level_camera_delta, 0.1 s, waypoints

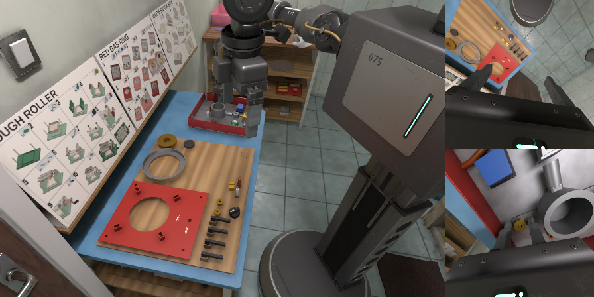R -1 742 1129, 0 100 1, -44 0 -90, 33. L 31 292 413, 0 100 0, 33 0 -94, 110. Base. Camera 779, 0 69 73, 100 0 0

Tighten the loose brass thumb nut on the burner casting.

R500499500500424500500 L500500500 B500500501
